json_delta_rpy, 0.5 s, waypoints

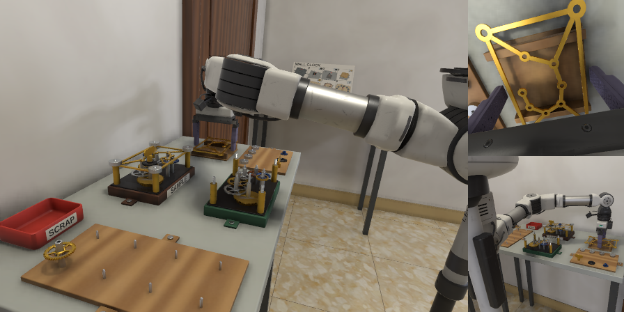R 764 -308 27, 0 0 -100, 100 0 0, 110. Base. Camera 470 513 294, 25 -91 -33, -96 -29 6

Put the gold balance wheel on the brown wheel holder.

{"arm": {"position": {"x": -2.4, "y": 3.0, "z": 22.9}, "rotation": {"roll": 0.0, "pitch": -0.2, "yaw": 0.0}, "grip": 0.64}, "base": {"forward": -0.1, "left": -0.1, "turn_left": 0.0}}
